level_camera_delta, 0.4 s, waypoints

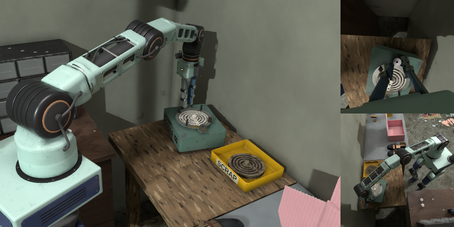R 101 679 1258, -1 100 0, 67 0 74, 25. Base. Camera 792, 2 51 86, 100 -5 0

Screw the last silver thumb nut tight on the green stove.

R500500501499607500494 B500500500
